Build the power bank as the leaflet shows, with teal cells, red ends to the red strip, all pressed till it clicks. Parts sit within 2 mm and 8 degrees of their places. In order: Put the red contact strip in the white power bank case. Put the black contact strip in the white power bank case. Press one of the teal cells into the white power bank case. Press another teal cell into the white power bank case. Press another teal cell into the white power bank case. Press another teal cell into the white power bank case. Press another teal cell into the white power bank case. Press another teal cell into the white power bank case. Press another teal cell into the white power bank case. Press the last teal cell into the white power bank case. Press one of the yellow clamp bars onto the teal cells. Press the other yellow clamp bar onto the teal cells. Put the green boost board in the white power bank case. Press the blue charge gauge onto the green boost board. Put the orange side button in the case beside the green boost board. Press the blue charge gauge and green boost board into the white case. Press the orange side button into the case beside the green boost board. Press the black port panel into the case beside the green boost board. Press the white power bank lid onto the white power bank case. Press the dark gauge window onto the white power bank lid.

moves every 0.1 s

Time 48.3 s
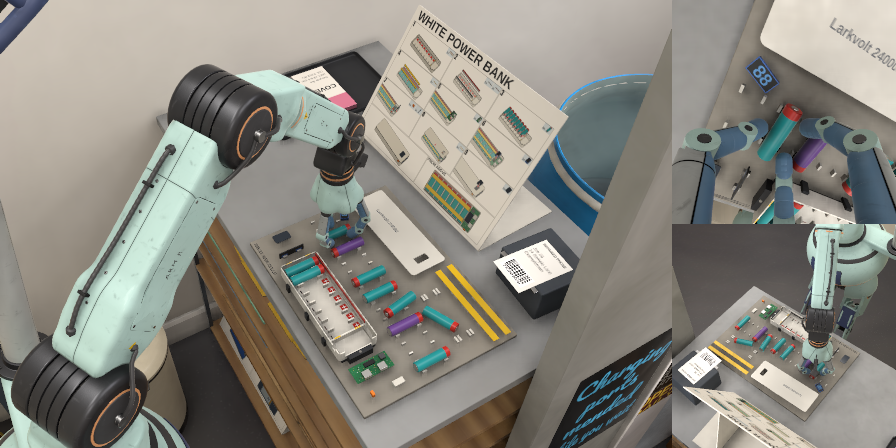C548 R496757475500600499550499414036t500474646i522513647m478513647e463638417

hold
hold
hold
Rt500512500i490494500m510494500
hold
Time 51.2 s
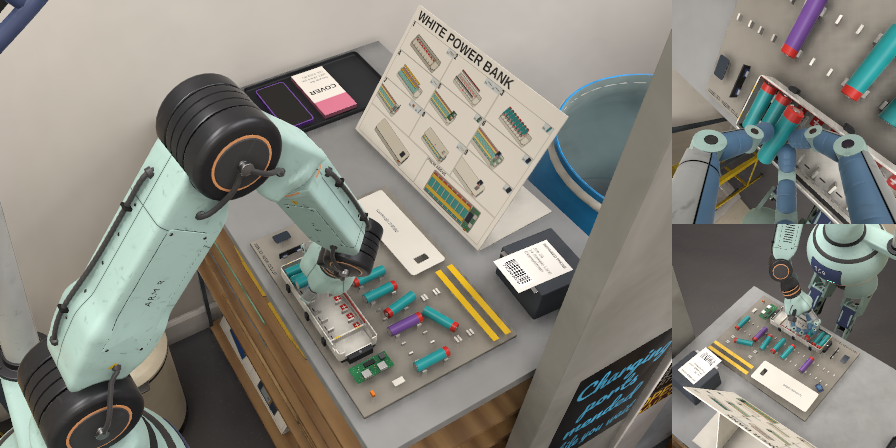C548 R486751442475587542545549425013t500480645i509509643m491509643e466621389

R499510502
R499511501
R500507500
R500503500
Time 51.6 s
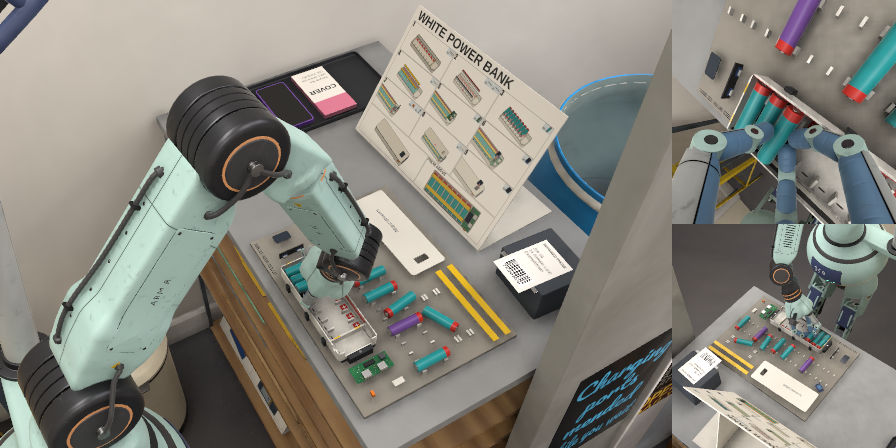C548 R486755443475588541544548424013t500480645i509509642m492509643e468623391

hold
hold
Rt500508497i498495498m502495498
Rt500504499i503498501m497498501
R499497500497500499500t500499500i508501503m491501503
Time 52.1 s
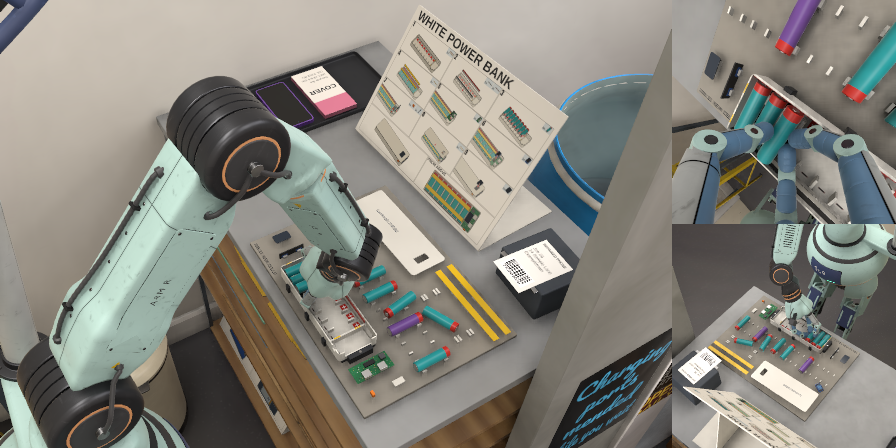C548 R486755443475588541544548424014t500480646i509509643m491509643e468624391

R499489501491500496500t500498501i510502504m490502504
R497485504487500493500t500498501i510503504m490503504
R495487508485500491500i507502502m492502502
R494492511485500491500i505501501
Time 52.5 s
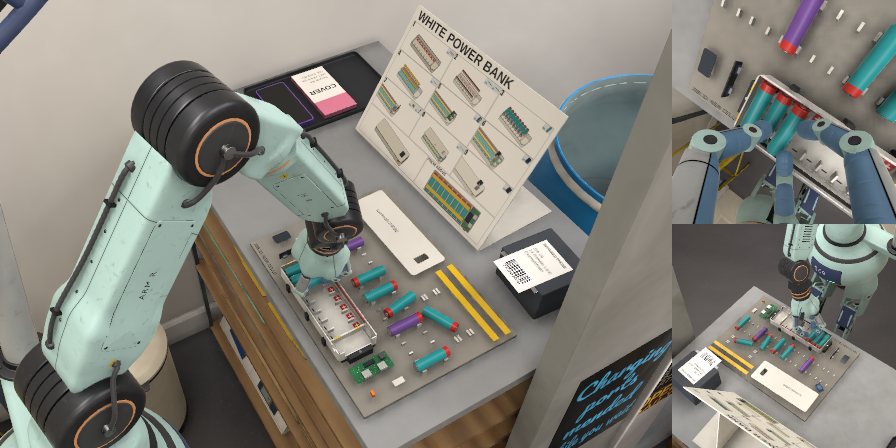C548 R485750444485596523549528417030t500478647i520512647m480512647e460619392

R494495512486500492500i503500501
R495499510489501494500i501499500m499499500
R498504505i498499500m502499500
R500507500499500499500i497499499m503499500
